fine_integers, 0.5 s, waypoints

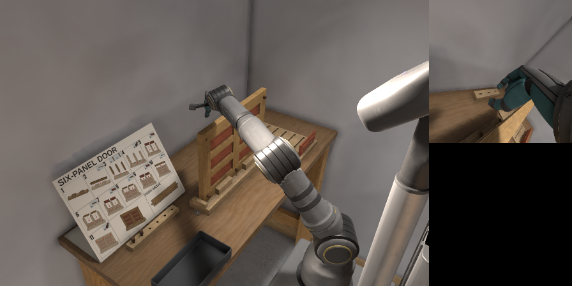R 618 -215 346, 35 -18 -92, 55 -75 36, 17, tips 13 19 104, 13 60 105, 5 36 62. Base. Camera -68 687 979, 48 -67 -56, -81 -58 0
61797,-21482,34583,26656,9254,3989,1660,1275,1874,10402,1305,5969,10523,538,3617,6225,0,0,0

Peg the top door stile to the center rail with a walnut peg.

65409,-4446,21820,23003,14552,-1700,1687,1273,1849,10404,1286,5883,10522,536,3631,6181,0,-14,0
